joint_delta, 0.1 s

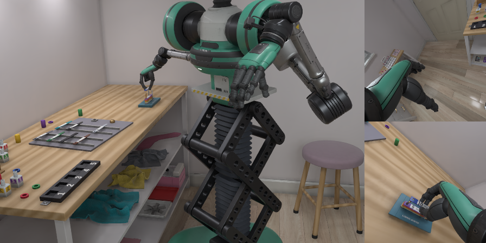R joints -49 19 90 73 78 -60 -42, -116 -753 98, 2 -4 -100, 61 -79 4, 9, tips 15 33 124, 24 57 126, 6 58 125, -10 42 56, -22 41 52. L joints -4 44 50 138 65 -109 9, 321 404 333, 0 0 -100, -100 0 0, 96, tips 15 12 123, 21 -106 124, 4 -106 125, -13 -107 122, -28 -104 102. Torso joints 299. Base. Camera 1012 1027 576, -58 -75 -31, -79 62 -4

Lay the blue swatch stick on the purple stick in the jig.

R507501494490499507492491t502515495i498492497m500492496r500500500l501499501 B500500500
